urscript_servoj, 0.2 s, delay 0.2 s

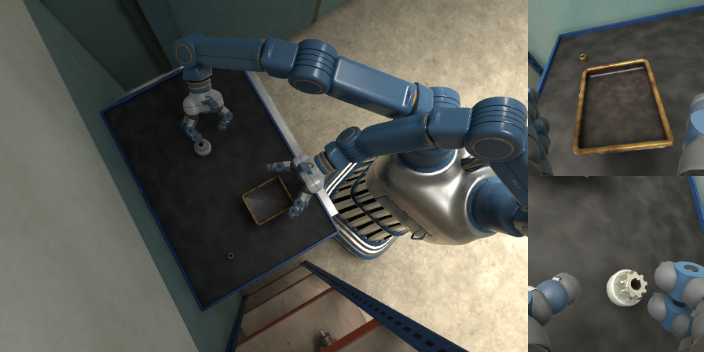R joints 55 51 -15 44 45 93 -55, 420 -596 100, 46 59 -67, 88 -37 28, 55, tips 0 -39 111, 15 38 112, -15 38 112. L joints -84 70 -23 96 80 -38 49, 399 -329 110, 88 -25 -40, -33 -94 -13, 115, tips 0 72 116, 15 -71 117, -15 -71 117. Torso joints 259. Camera 529 -286 1087, -12 -11 -99, -69 72 1
servoj([0.9589, 0.8827, -0.2544, 0.7669, 0.7807, 1.6169, -0.9523]) # right
rq_move(133) # right
set_thumb([0.000, -0.039, 0.111]) # right
set_index([0.015, 0.038, 0.112]) # right
set_middle([-0.015, 0.038, 0.112]) # right
servoj([-1.4676, 1.2288, -0.3970, 1.6719, 1.3972, -0.6609, 0.8490]) # left
rq_move(0) # left
set_thumb([0.000, 0.072, 0.116]) # left
set_index([0.015, -0.071, 0.117]) # left
set_middle([-0.015, -0.071, 0.117]) # left
set_torso([0.259])

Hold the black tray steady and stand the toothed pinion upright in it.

servoj([0.9709, 0.9581, -0.2456, 0.6112, 0.8161, 1.6159, -0.8334]) # right
servoj([-1.4676, 1.2292, -0.3968, 1.6711, 1.3982, -0.6612, 0.8481]) # left
